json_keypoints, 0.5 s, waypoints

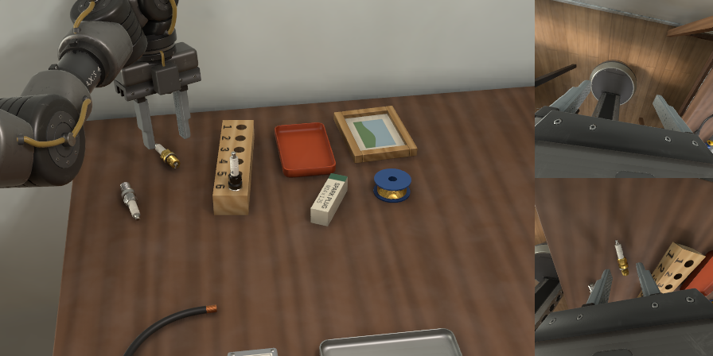R 610 -534 47, -14 -7 -99, 44 -90 0, 44. L 385 -40 215, 0 0 -100, 0 -100 0, 110. Camera -471 -640 725, 82 -3 -58, -5 -100 -2
{"right": {"points": [626.2, -526.2, 165.8, 595.9, -505.6, 47.2, 624.1, -562.5, 47.1]}, "left": {"points": [385.4, -40.3, 335.5, 385.4, -105.2, 215.4, 385.3, 24.8, 215.5]}}

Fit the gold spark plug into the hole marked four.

{"right": {"points": [631.3, -521.8, 131.8, 603.4, -506.5, 13.3, 626.8, -552.9, 13.1]}, "left": {"points": [384.9, -40.1, 335.5, 384.9, -105.1, 215.5, 384.9, 24.9, 215.6]}}
